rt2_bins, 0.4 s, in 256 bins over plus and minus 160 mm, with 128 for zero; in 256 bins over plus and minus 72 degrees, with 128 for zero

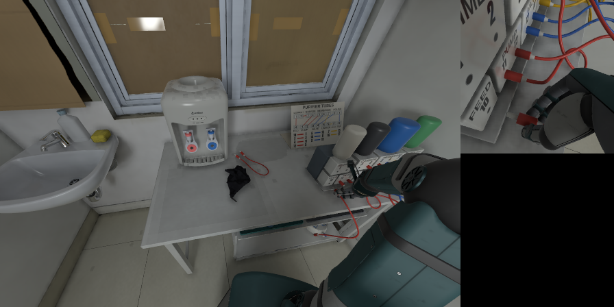R 520 -216 791, 29 42 -86, 23 -90 -37, 7, tips 15 37 124, 21 60 125, 3 56 126. Base. Camera 22 190 1397, 73 15 -66, 20 -98 0

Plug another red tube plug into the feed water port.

0 136 132 128 132 135 129 255 128 128 128 128 128 128 128 128 128 128 128 128
